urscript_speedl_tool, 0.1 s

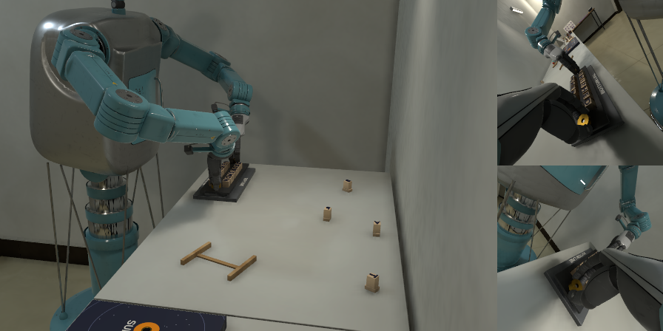R -91 518 1371, -1 100 9, -10 -9 99, 19, tips 15 30 124, 24 64 125, 6 65 125. L -44 518 1594, 0 100 -9, 0 9 100, 19, tips 16 -30 124, 24 -63 125, 6 -64 124. Base. Camera 564, 0 32 95, 100 0 0

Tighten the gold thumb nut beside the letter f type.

speedl(in_tool([0.002, -0.002, 0.005, 0.01, -0.16, 1.38]), a=5) # right
rq_move(245) # right
set_thumb([0.000, 0.000, 0.000]) # right
set_index([0.000, 0.000, 0.000]) # right
set_middle([0.000, 0.000, 0.000]) # right
speedl(in_tool([-0.005, -0.004, -0.002, 0.00, 0.13, 1.40]), a=5) # left
rq_move(245) # left
set_thumb([-0.002, 0.009, 0.005]) # left
set_index([0.000, 0.000, 0.000]) # left
set_middle([0.008, -0.009, 0.004]) # left
set_base([0.000, 0.000, 0.00])
